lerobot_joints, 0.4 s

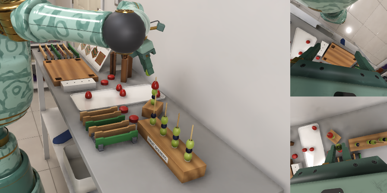R joints 116 80 -110 129 98 -95 -81, 427 -377 212, 38 -14 -91, -33 -94 0, 20. L joints 123 41 -92 143 146 -100 131, 255 138 282, 0 0 -100, 0 100 0, 110. Torso joints 365. Base. Camera -282 -969 548, 69 58 -43, 67 -74 8
{"right_j1.pos": 115.5, "right_j2.pos": 80.1, "right_j3.pos": -109.9, "right_j4.pos": 129.3, "right_j5.pos": 98.3, "right_j6.pos": -94.8, "right_j7.pos": -80.7, "right_grip.pos": 18, "left_j1.pos": 123.4, "left_j2.pos": 41.3, "left_j3.pos": -92.1, "left_j4.pos": 143.5, "left_j5.pos": 146.5, "left_j6.pos": -100.1, "left_j7.pos": 131.1, "left_grip.pos": 100, "t1.pos": 364.9, "forward.pos": 0.0, "left.pos": 0.0, "turn_left.pos": 0.0}

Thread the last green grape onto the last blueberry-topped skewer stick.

{"right_j1.pos": 115.4, "right_j2.pos": 96.7, "right_j3.pos": -108.2, "right_j4.pos": 135.0, "right_j5.pos": 99.1, "right_j6.pos": -97.4, "right_j7.pos": -90.9, "right_grip.pos": 16, "left_j1.pos": 123.4, "left_j2.pos": 41.3, "left_j3.pos": -92.2, "left_j4.pos": 143.4, "left_j5.pos": 146.5, "left_j6.pos": -100.2, "left_j7.pos": 131.0, "left_grip.pos": 100, "t1.pos": 364.9, "forward.pos": -0.1, "left.pos": 0.1, "turn_left.pos": 0.0}
